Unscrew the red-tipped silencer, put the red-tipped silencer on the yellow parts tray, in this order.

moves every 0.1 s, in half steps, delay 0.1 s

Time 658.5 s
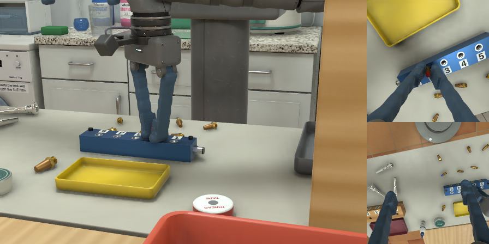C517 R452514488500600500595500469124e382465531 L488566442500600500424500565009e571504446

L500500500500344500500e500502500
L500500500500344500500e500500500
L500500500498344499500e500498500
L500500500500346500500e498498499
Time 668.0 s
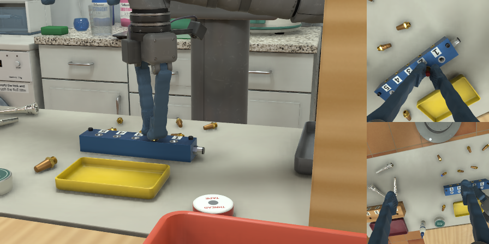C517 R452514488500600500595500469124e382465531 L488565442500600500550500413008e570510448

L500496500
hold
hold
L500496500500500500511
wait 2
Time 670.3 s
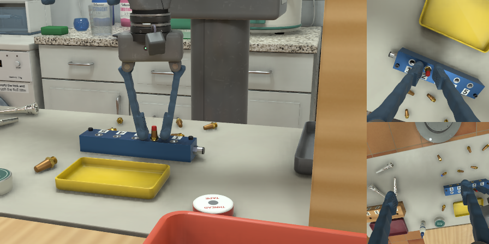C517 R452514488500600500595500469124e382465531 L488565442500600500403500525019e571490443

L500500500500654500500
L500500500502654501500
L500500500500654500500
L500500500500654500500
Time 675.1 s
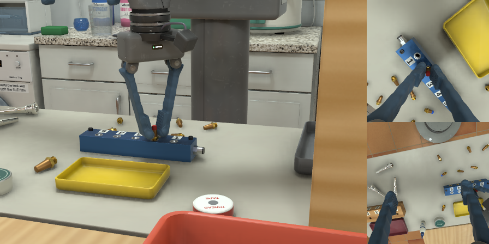C517 R452514488500600500595500469124e382465531 L488565442500600500422500437008e571497444

L500496500500346500500
L500496500499346502500
L500496500499346502500
L500494500499346502500
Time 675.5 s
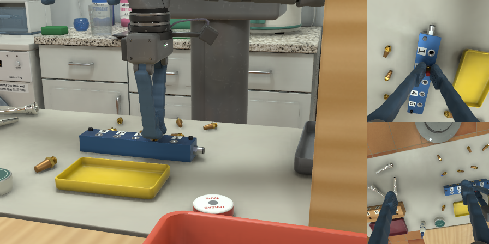C517 R452514488500600500595500469124e382465531 L488564442500600500494500400008e571504446

L500494500500370500500
L500494500500414500500
hold
hold
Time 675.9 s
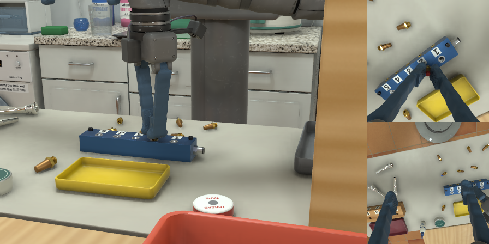C517 R452514488500600500595500469124e382465531 L488564442500600500549500413008e570509448

hold
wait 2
L500496500500500500511
hold
hold
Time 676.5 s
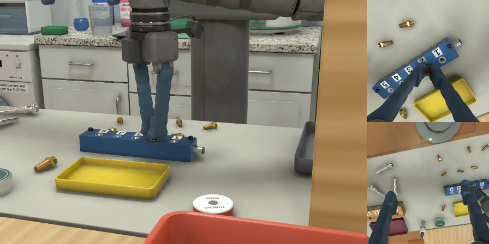C517 R452514488500600500595500469124e382465531 L488564442500600500551500414009e570509448

hold
L501502503500526500500
L499502502500570500500e503486495
L500502500500612500500
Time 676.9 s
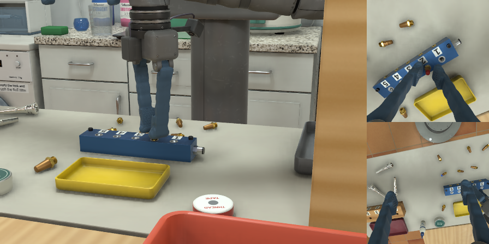C517 R452514488500600500595500469124e382465531 L488564442500600500546500411019e571508447

L501504498500638500500
L501504498501650498500
L502504501501652498500
L500502500503654499500
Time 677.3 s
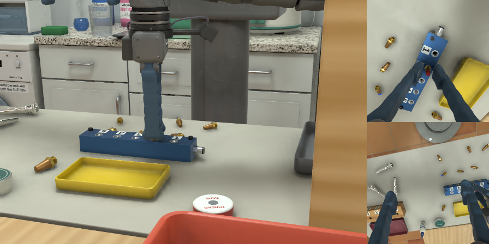C517 R452514488500600500595500469124e382465531 L488564442500600499475500403019e571501445

L500500500502654501500
L500500500502654501500
L500500500500654500500
L500500500500654500500
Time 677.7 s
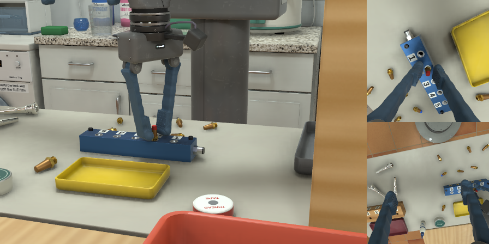C517 R452514488500600500595500469124e382465531 L488564442500600500411500454019e571494444

L500500500500654500500
L500500500500654500500e497464496
L500500500500654500500
L500500500502654501500
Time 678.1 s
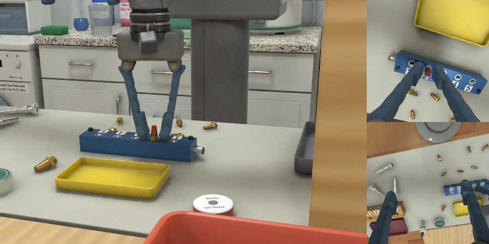C517 R452514488500600500595500469124e382465531 L488564442500600499406500535019e570487443

L501498498502654501500
L500500500500654500500
L500498500500654500500
L500500500500654500500
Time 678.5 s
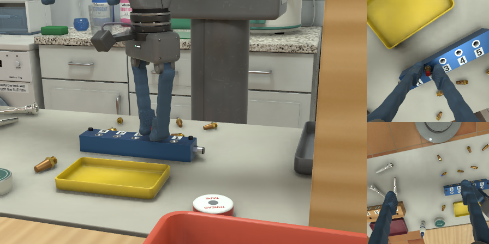C517 R452514488500600500595500469124e382465531 L488564442500600500473500596019e569481443

L500498500500654500500
L500500500500654500500
L500500500501654498500
L500500500501654498500
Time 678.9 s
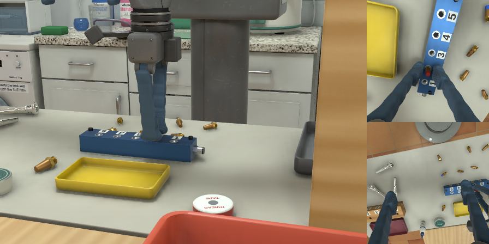C517 R452514488500600500595500469124e382465531 L488564442500600500544500590019e568476443

L500500500501654498500
L501500498500654500500e495480502
L501500498500654500500e496482503
L500500500502654501500
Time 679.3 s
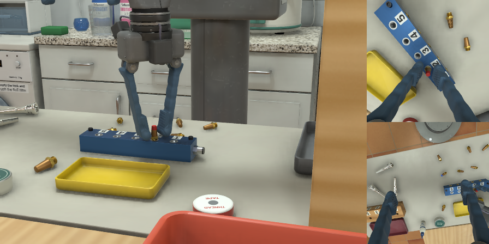C517 R452514488500600500595500469124e382465531 L488564442500600500596500527019e567472444

L500498500500654500500
L500500500501630498500
L500500500500586500500
L500500500
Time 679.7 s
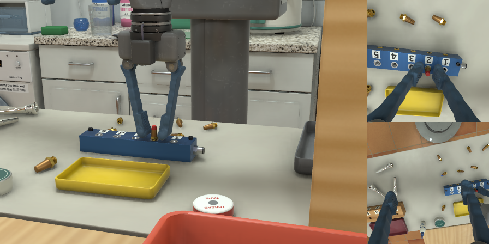C517 R452514488500600500595500469124e382465531 L488564442500600500588500452019e566469444

hold
L500500500500504500481
hold
hold
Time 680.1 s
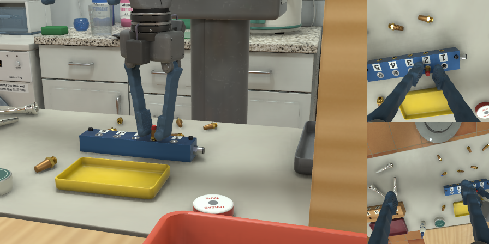C517 R452514488500600500595500469124e382465531 L488564442500600500581500442019e566469444

hold
hold
hold
L500500500500476500500
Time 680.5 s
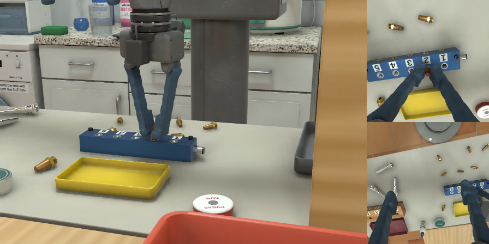C517 R452514488500600500595500469124e382465531 L488564442500600500581500442008e566469444

L500500500500430500500
L500498500500388500500
L500498500500362500500
L500498500500350500500
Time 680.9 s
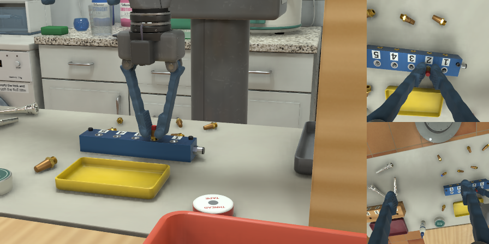C517 R452514488500600500595500469124e382465531 L488564442500600500599500485008e566470444

L500498500500348500500
L500498500500346500500
L500498500499346502500e512532497
L500498500499346502500
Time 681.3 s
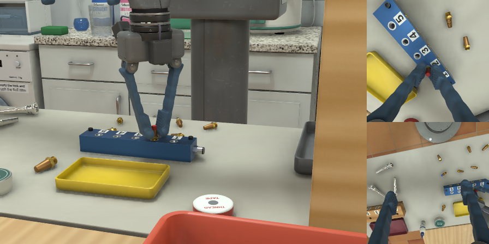C517 R452514488500600500595500469124e382465531 L488564442500600500578500563008e567474444

L500498500499346502500
L500498500500346500500
L500498500500344500500
L500498500500344500500
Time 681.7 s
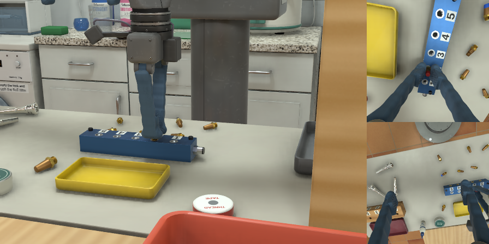C517 R452514488500600500595500469124e382465531 L488564442500600500506500600008e569479443

L500498500499346502500
L500498500499346502500
L500498500500346500500
L500498500500346500500
